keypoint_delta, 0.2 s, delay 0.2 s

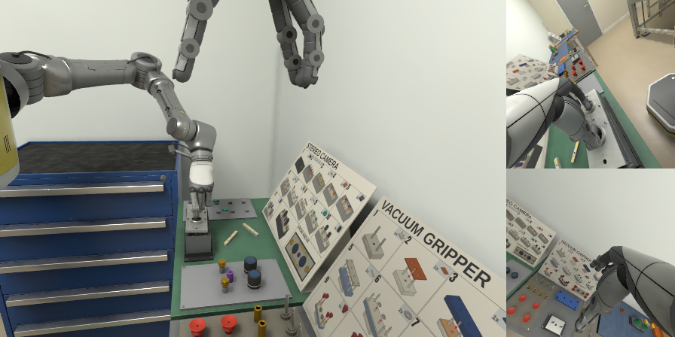R -10 11 341, 0 100 0, 98 0 19, 104, tips 9 -10 133, 25 112 135, 7 113 135, -11 113 131. L -146 423 818, -3 100 -3, -22 2 98, 19, tips 16 -26 123, 19 -75 124, 7 -49 68, -11 -47 60. Base. Camera 509, 1 32 95, 100 -4 0

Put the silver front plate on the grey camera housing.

R500500500 L496507499512499488507500518t503480494i502519492m500500501r500500500 B500500500
